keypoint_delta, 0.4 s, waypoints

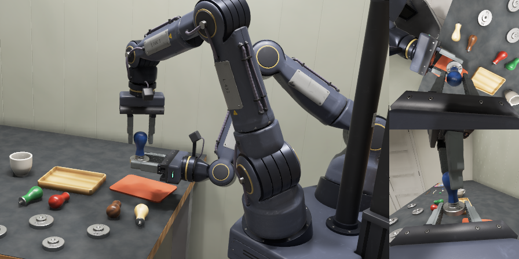R -107 571 1378, -97 0 23, 23 0 97, 50. L -106 509 1377, 0 100 0, -99 0 -15, 41. Camera 684, 2 33 95, 100 -7 0

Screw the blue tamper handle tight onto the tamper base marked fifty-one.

R500500500501499508497499492 L500500499516501486487501516
